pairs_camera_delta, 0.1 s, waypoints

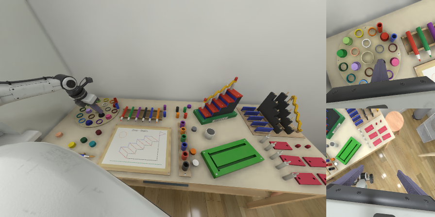R 491 162 76, 12 63 77, 72 47 -50, 128. L -398 18 690, 9 51 86, 96 20 -21, 0. Base. Head 29 43. Camera 1277, 0 -73 -68

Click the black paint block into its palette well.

R: position x=-1 y=+0 z=-1 rotation rx=-0.2 ry=-0.6 rz=-0.2 | L: position x=+7 y=-15 z=-12 rotation rx=+0.1 ry=+0.3 rz=-0.4 grip=+38 | base forward=+0 left=+0 turn_left=+0.0 | head pan=-0.1 tilt=+0.0
